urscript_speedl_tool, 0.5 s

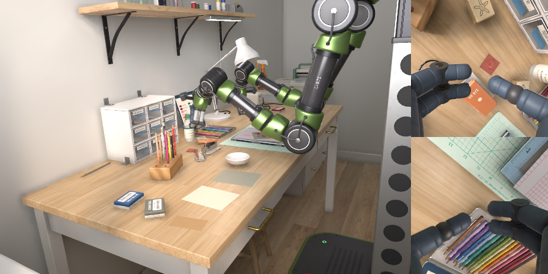R 158 370 1630, 0 100 0, 23 0 -97, 17, tips 0 -18 130, 12 17 131, -12 17 131. L -72 316 1253, -36 91 23, -18 -30 94, 17, tips 0 18 130, 12 -17 131, -12 -16 130. Base. Camera 1188, -2 28 96, 100 6 0

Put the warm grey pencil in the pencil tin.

speedl(in_tool([0.001, 0.000, 0.000, 0.00, 0.00, 0.00]), a=5) # right
rq_move(220) # right
set_thumb([0.000, 0.000, 0.000]) # right
set_index([0.000, 0.000, 0.000]) # right
set_middle([0.000, 0.000, 0.000]) # right
speedl(in_tool([-0.001, 0.001, 0.000, 0.00, 0.00, 0.00]), a=5) # left
rq_move(220) # left
set_thumb([0.000, 0.000, 0.000]) # left
set_index([0.000, 0.000, 0.000]) # left
set_middle([0.000, 0.000, 0.000]) # left
set_base([0.009, 0.027, -0.176])
